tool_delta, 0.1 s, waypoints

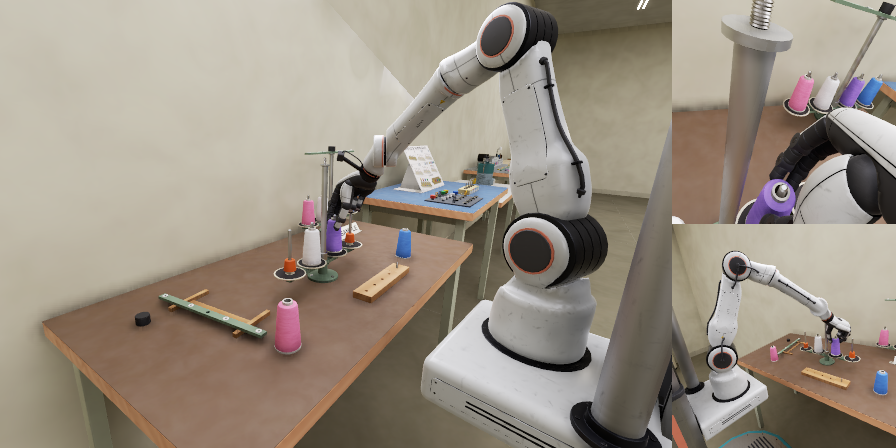R 6 286 1067, -31 95 -7, -24 -1 97, 35, tips 22 35 177, 34 92 178, 9 92 178, -14 61 80, -31 60 72. Base. Camera 458, 1 27 96, 100 -3 0

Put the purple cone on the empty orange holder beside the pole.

R499500502500500500486t501515497i499492498m500492497r500500500l501500500 B500500500
